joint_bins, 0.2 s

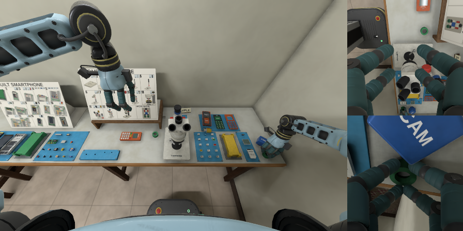R joints 74 66 -113 60 -76 71 -110, 383 -535 824, -28 4 -96, 17 -98 -9, 9, tips 21 -13 130, 19 12 130, -19 4 129, -19 -9 129. L joints 117 47 -95 108 -68 98 59, 423 167 1179, 0 0 -100, 100 -4 0, 28, tips 19 22 131, 19 -22 131, -19 -22 131, -19 22 131. Torso joints 765. Base. Head 0 50. Camera 130 -1 1461, 64 0 -77, 0 -100 0

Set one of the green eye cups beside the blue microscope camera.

128 128 128 128 128 128 128 17 128 114 133 128 145 135 128 149 136 128 111 134 128 128 128 128 128 128 128 64 128 128 128 128 128 128 128 128 128 128 128 128 128 128 128 128 128 128
